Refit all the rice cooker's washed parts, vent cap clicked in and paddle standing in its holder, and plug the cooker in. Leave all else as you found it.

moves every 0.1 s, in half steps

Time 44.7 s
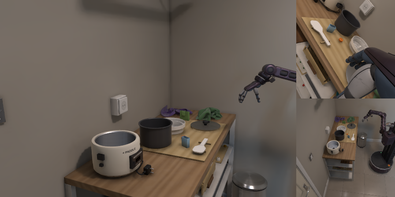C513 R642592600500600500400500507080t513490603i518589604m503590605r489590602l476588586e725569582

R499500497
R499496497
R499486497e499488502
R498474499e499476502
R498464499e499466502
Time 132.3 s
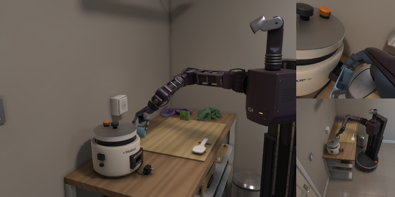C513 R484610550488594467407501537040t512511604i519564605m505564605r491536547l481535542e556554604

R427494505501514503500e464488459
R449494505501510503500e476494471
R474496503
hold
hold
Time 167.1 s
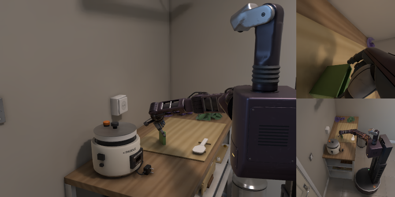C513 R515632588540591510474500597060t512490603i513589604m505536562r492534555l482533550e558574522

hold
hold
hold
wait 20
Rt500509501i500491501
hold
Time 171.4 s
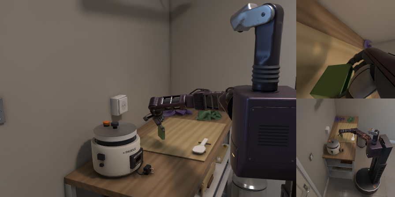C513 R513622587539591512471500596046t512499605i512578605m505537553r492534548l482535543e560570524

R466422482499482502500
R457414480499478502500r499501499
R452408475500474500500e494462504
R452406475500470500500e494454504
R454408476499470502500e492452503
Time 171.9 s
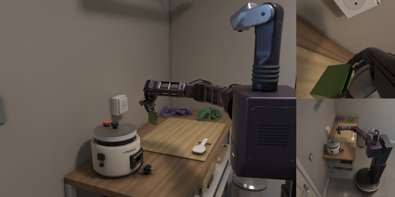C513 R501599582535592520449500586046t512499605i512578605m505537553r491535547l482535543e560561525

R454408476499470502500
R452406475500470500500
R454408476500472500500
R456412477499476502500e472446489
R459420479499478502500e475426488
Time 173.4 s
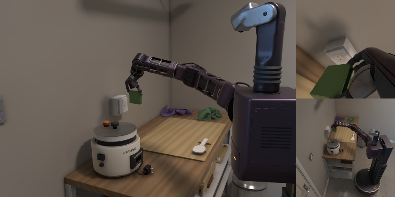C513 R478569566525592529423501563046t512499605i512578605m505537553r491535547l482535543e548542516

B500549531
B500557535
B500561537
B500561538
B500558536
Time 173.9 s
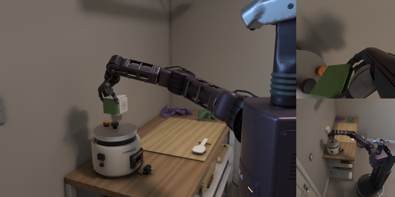C513 R453568516521592533415501552046t512499605i512578605m505537553r491535547l482535543e529542479

B500551532
B500542527
B500530519
B500518511
hold
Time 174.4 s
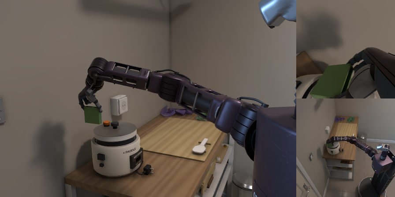C513 R442568488519592534411501546046t512499605i512578605m505537553r491535547l482535543e520542454

hold
hold
hold
hold
hold
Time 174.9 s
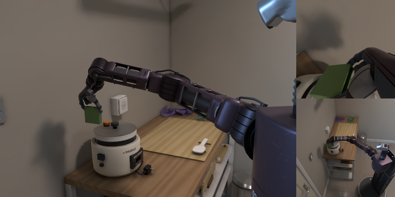C513 R442568490519592534411501546046t512499605i512578605m505537553r491535547l482535543e520542454

hold
hold
hold
hold
R502516496
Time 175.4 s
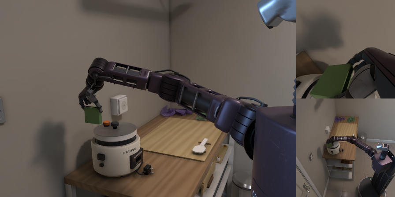C513 R442568490518592534411501546046t512499605i512578605m505537553r491535547l482535543e520542454

R504536497502500501500e509508509
R504556500503500499500
R505566498503500499500
R504570497503500499500
R504568497503500499500
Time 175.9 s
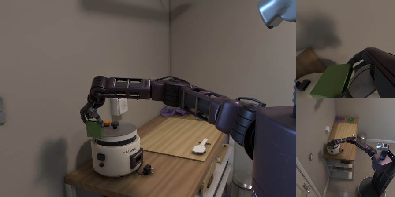C513 R443585490519591536411501546046t512499605i512578605m505537553r491535547l482535543e522546456

R503554499
R503540499502500501500
R504520497
R504504497
hold
hold
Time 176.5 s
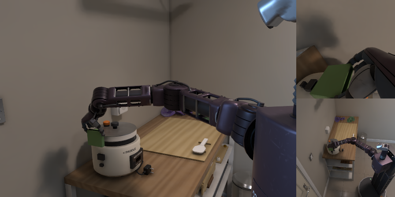C513 R443593490519591537411500546046t512499605i512578605m505537553r491535547l482535543e523550457

R503520499
R504542502
R505554504
R505558504500498500500
R505556503
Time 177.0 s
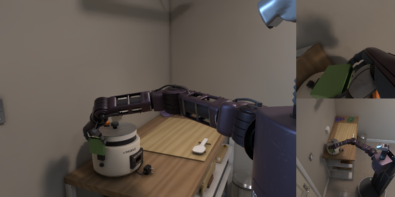C513 R443604491519591537411500546046t512499605i512578605m505537553r491535547l482535543e522553457

R506550501
R504534500
R504520502
R504512502
R504508502
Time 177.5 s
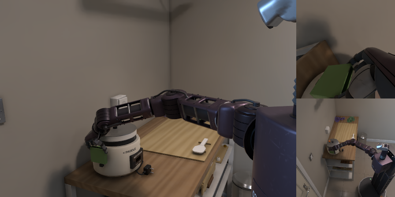C513 R444613492519591537411500545046t512499605i512578605m505537553r491535547l482535543e522557456

R502508501
R501510498
R502514496
R502518496
R502524496
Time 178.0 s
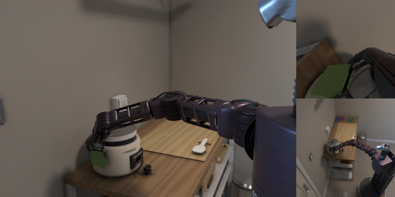C513 R444617492519591537411500545046t512499605i512578605m505537553r491535547l482535543e521558456

R502526496
R502514496
R502504496
R502498496
hold
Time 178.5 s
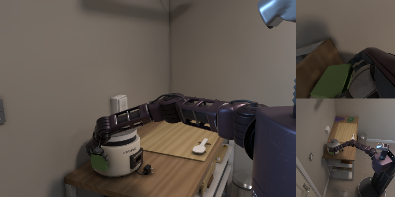C513 R444620492519591537411500545046t512499604i512578605m505537553r491535547l482535543e520559455

Rt501515501i501485501r500501500
Rt500505501i500495501
Rt500499500i500501500r500499500
Rt500497500i500503500r500499500
Rt500496500i500504500
Rt501492498i501509498m500499504r500499503l500499503
Rm500499506
Rt500497499i500504499m500499506r500500506l500499505
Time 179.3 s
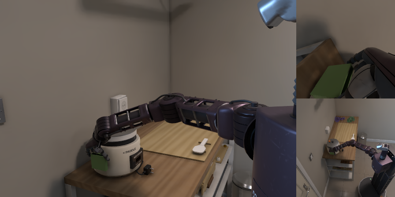C513 R444620492519591537411500545059t513490603i513588604m505536557r492534549l482534545e520559455

Rt500499500m500500505r500500504l500500503
Rr500499503l500500502
Ri500499500m500500502r500500502l500500501
Rm500500501
Rl501500501
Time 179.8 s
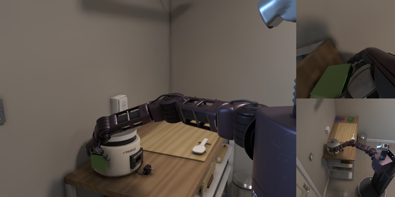C513 R444620492519591537411500545060t513489603i513588604m505536562r492534554l481534548e520559455

Rr500500501
hold
Rl500499501
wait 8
R502494496
R498476490
R494460480
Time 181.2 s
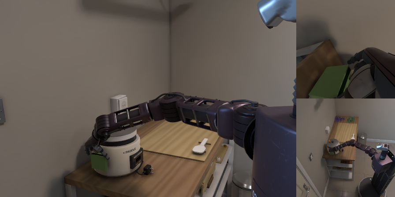C513 R443617491519591537411500545060t513489603i513589604m505536562r492534555l482533550e521559456

R498456462495498502500
R506462445489498504500
R514478427479496508500
R521494413471492511500
R527506411466492511500e541496521
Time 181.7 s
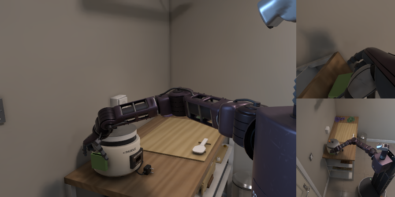C513 R446612473511597522409501541060t513489603i513589604m505536562r492534555l482533550e528556460

R526514413466492511500e537498520
R523518414464492512500e535502514
R522520415464492512500
R524522416464492512500
R524524416465490512500
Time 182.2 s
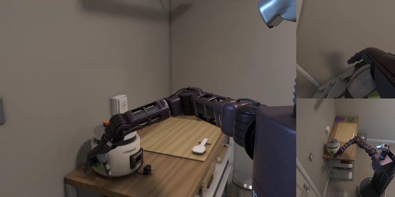C513 R452617449500600490406503533060t513489603i513589604m505536562r492534555l482533550e537556463

R523524418465490512500
R523526418464492512500
R522526415464492512500
R523528414465492512500
R524528412466492511500
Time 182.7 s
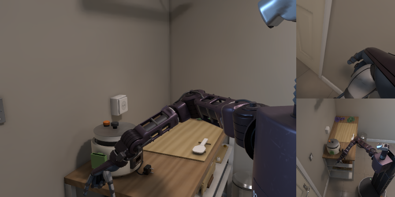C513 R457624426491591459403501524060t513489603i513589604m505536562r492534555l482533550e541559465

R523526414469492510500
R518522429476494509500
R515516445481496507500
R508508468
R503502488497498501500
